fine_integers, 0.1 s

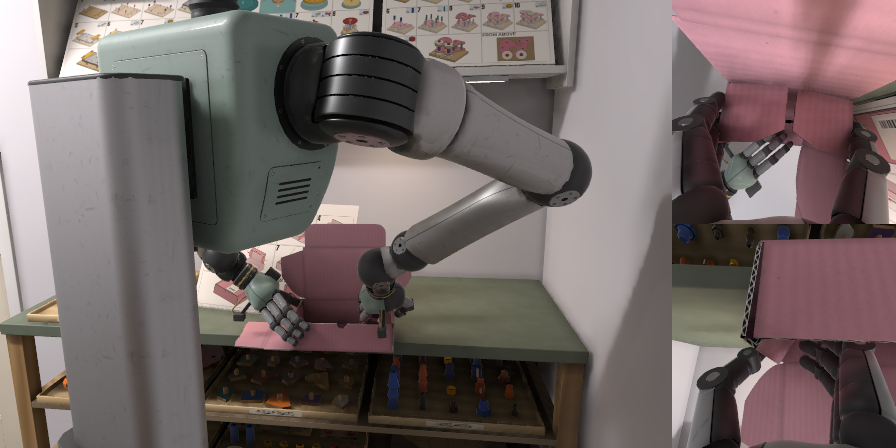R 519 41 60, 66 35 -67, -55 83 -10, 32, tips 0 -26 145, 23 24 147, 0 24 147, -23 24 146. L 409 196 42, 43 -64 -64, 82 57 -1, 126, tips 0 79 142, 23 -68 147, 0 -71 147, -23 -71 146. Base. Camera -431 -592 508, 76 62 -21, 63 -78 -2
51884,4066,6019,-7137,21958,1823,3234,0,-2584,14520,2303,2440,14660,0,2420,14658,-2303,2422,14637,40857,19645,4167,10699,20543,-5139,12610,0,7937,14220,2303,-6792,14744,0,-7120,14673,-2303,-7103,14631,0,0,0

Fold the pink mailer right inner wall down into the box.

51917,4006,6055,-7154,21950,1841,3035,0,-2565,14512,2303,2240,14660,0,2220,14658,-2303,2390,14672,40890,19675,4059,10715,20563,-5080,11752,0,5886,14930,2303,-4609,15138,0,-5784,15070,-2303,-6258,14866,3,-2,4
